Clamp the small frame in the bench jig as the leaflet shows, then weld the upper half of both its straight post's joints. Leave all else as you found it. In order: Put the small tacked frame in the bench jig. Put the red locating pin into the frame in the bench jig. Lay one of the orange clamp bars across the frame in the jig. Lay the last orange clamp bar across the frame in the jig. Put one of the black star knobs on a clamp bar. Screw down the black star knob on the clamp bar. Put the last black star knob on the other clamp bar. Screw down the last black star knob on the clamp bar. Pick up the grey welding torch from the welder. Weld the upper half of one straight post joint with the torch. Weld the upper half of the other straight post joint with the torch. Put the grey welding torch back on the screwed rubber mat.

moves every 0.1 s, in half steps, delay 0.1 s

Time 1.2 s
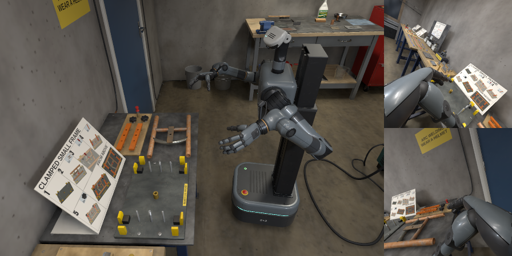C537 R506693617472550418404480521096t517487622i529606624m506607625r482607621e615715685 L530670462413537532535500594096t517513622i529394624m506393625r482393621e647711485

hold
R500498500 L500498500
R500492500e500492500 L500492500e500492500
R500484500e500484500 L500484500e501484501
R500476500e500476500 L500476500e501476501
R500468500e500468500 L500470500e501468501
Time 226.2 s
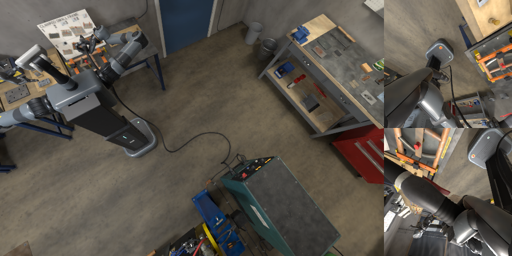C573 R302723470415468458490588454000t516537620i523546623m506544620r487548621e425695463 L225734416589504546486407535071t517513622i529394624m506457575r487460567e222723326

hold
hold
hold
hold
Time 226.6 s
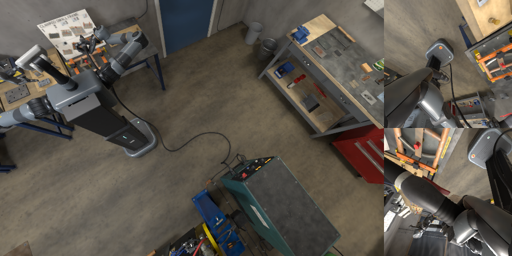C573 R302723470415468458490588454000t516537620i523546623m506544620r487548621e425695462 L225734417589504546486407535071t517513622i529394624m506457575r487460567e222723326

hold
hold
hold
hold
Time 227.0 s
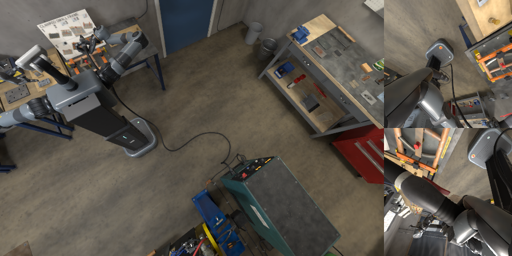C573 R303723470415468458489588454000t516537620i523546623m506544620r487548621e425695462 L226734416589504546486407535071t517513622i529394624m506457575r487460567e222723326

Rt503523491i498473483
hold
hold
hold
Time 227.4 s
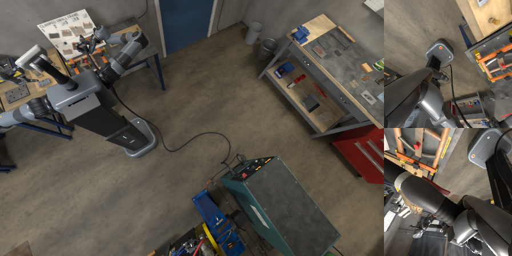C573 R303723470415468458490588454000t516537620i523546623m506544620r487548621e425695463 L225734416589504546486407535071t517513622i529394624m506457575r487460567e222723326

hold
hold
hold
hold
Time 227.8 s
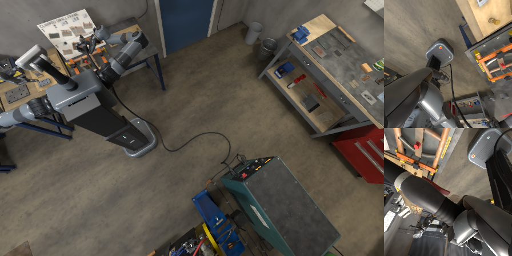C573 R302723470415468458490588454000t516537620i523546623m506544620r487548621e425695463 L225734416589504546486407535071t517513622i529394624m506457575r487460567e222723326

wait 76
Rt505523492
hold
hold
hold
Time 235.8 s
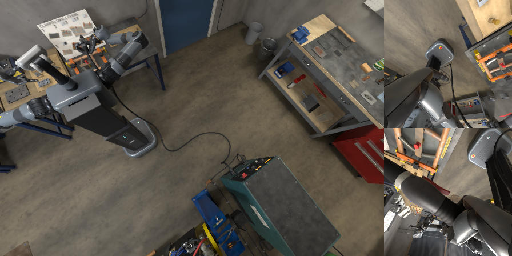C573 R303723470415468458490588454000t516537620i523546623m506544620r487548621e425695463 L225734416589504546486407535071t517513622i529394624m506457575r487460567e222723326

hold
hold
hold
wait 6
R499506492504500498500 L510514501t500489502i499509502
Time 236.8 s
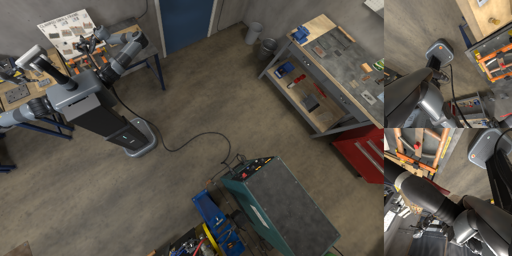C573 R303723470415468458490588454000t516537620i523546623m506544620r487548621e425695463 L225734416589504546486407535071t517513622i529394624m506457575r487460567e222723326

R498520486506500495500 L519534506502498500500
R498536480505498493500 L531558510506496497500i499508501
R497548474507498493500 L544574515508496497500i499504500
R497556470509498493500 L553582520508496497500t500496500
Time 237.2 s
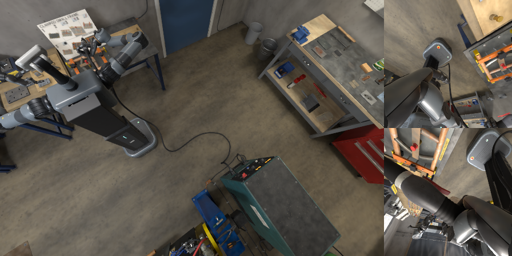C573 R302731467414472457492590456000t516537620i523546623m506544620r487548621e425697463 L232745419588501548484406531055t517502624i528405625m506457575r487460567e224729323

R499558470509498491500 L555580524506494497500t500486501i499511501m500500498r500500498
R499554472509500491500 L558570530506494497500t500497500i500502500m500500499r500500499
R499546476509500493500 L561558537506494497500t500504499i500498499r500500501
R500532480507498495500 L564538545504494500500t500508499m500500501r500500501
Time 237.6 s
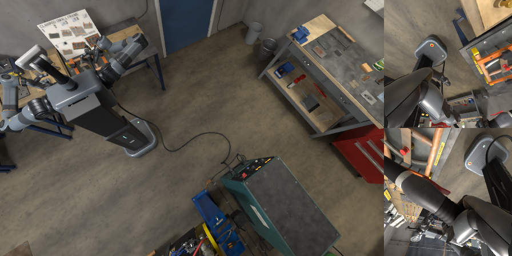C573 R301744461414478455497592461000t516537621i523546623m506544620r487548621e424701464 L245761426586496551480406526048t517497624i528409625m506457574r487460566e228739323

R500520486506498495500 L564520551500494502500
R499508494 L565502559500494502500
R500500498 L566490563500494502500
L566484563498494504500
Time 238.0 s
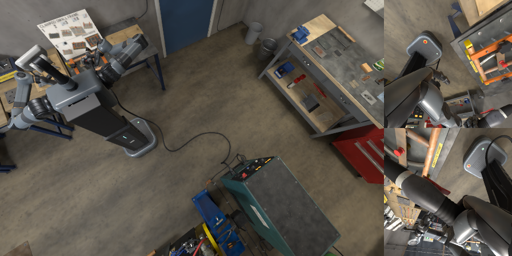C573 R301748460414479454498592462000t516537621i523546623m506544620r487548621e424702465 L259762439584497555480405525054t517501623i528406625m506457575r487460567e229744331

L564482563498494504500
L564482563498494504500
L564484563500496504500
L564484563500496504500
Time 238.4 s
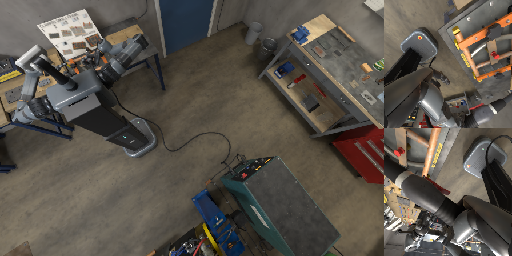C573 R301748459414479454498592462000t516537621i523546623m506544620r487548621e424702465 L274759454582499558482405525054t517502623i528406625m506457575r487460567e229746344

L561484561498494504500
L559484558498494502500
L554486552500494502500
L543490541500496502500
